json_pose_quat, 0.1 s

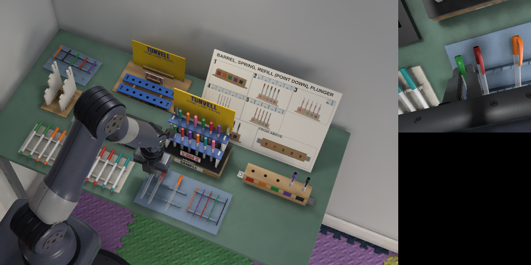R 431 -134 39, 0 0 -100, 5 -100 0, 9. Base. Camera -286 -540 1689, 48 17 -86, 41 -91 4
{"arm": {"position": [0.431, -0.134, 0.039], "rotation": [0.000, 1.000, 0.024, 0.002], "gripper": 0.009}, "base": [0.000, 0.000, 0.000]}

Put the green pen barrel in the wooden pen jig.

{"arm": {"position": [0.437, -0.157, 0.071], "rotation": [-0.001, 0.997, 0.072, 0.041], "gripper": 0.000}}
